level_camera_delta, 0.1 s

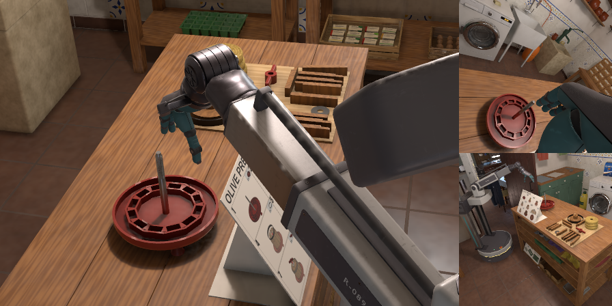R -129 782 1133, 0 100 0, -53 0 85, 93, tips 15 -10 122, 21 103 119, 4 105 123, -13 105 119, -28 101 98. Base. Camera 1137, -3 58 81, 100 5 0

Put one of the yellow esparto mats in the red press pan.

R500500500500500500500 B506479511
